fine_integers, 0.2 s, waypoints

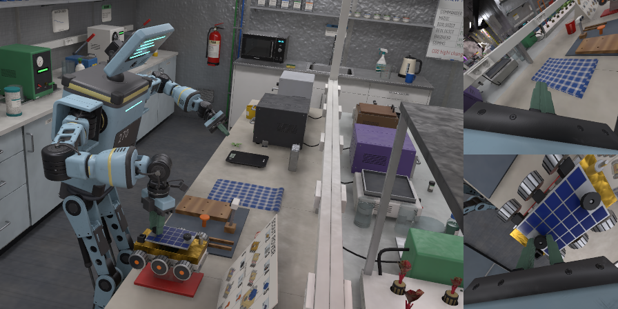R 422 -536 186, -2 -1 -100, 84 -54 -1, 24. L 447 386 212, 73 -61 -31, -63 -43 -64, 0. Base. Camera 843 -1728 953, -16 92 -37, 98 20 9
42237,-53621,18580,27559,14996,-357,2375,44727,38570,21167,-19028,16580,-18219,0,0,0,0

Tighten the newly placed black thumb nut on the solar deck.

42287,-53427,18579,30371,7753,-383,1812,44724,38610,21120,-19037,16576,-18219,7,-1,-2,0
